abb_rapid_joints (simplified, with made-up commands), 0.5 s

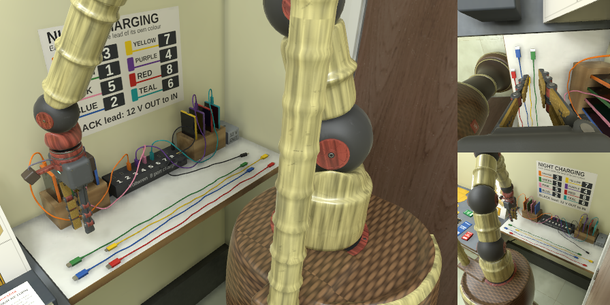R joints -31 17 34 97 -1 31 122, 481 263 100, 0 -1 -100, 100 0 0, 23. Torso joints 260. Base. Camera -239 533 695, 60 -62 -51, -72 -70 0
MoveAbsJ [-30.6,17.3,34.1,97.4,-1.4,31.2,121.5], v10, fine, tool0;
g_MoveTo 22.8;
Set_torso [260.3];
Set_base [0.0,0.0,0.0];

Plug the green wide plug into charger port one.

MoveAbsJ [-30.9,21.5,36.2,95.3,-0.6,26.5,121.2], v100, fine, tool0;
Set_base [-0.1,0.1,0.0];
